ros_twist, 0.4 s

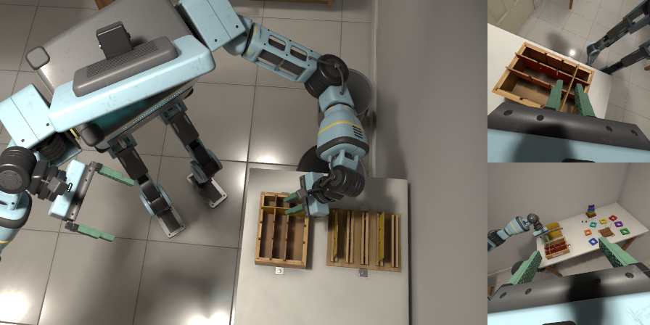R 374 -190 505, 67 53 -52, 63 -78 2, 110. L 491 171 115, -34 -56 -76, -85 52 0, 24. Base. Camera 812 -127 1533, -33 18 -93, 59 80 -5

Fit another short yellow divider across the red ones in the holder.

right_twist: {linear: {x: 0.000, y: 0.000, z: 0.000}, angular: {x: 0.00, y: 0.00, z: 0.00}}
right_gripper: {position: 0.110}
left_twist: {linear: {x: 0.061, y: 0.038, z: 0.004}, angular: {x: 0.01, y: 0.00, z: 0.71}}
left_gripper: {position: 0.024}
cmd_vel: {linear: {x: 0.000, y: 0.000}, angular: {z: 0.000}}
